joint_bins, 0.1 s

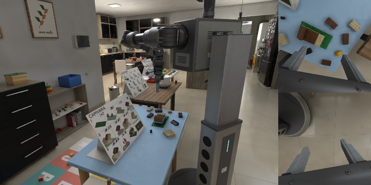R joints 65 66 -121 129 -49 -40 -90, 241 -380 142, 0 0 -100, 78 -63 0, 74. L joints 92 14 -117 125 -67 -13 72, 372 129 256, 0 1 -100, 81 -59 -1, 83. Torso joints 891. Base. Camera -670 797 619, 86 -41 -30, -44 -90 -3

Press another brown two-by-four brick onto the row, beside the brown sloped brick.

128 128 128 128 128 128 128 172 120 118 126 120 129 123 131 192 128 128 128 128
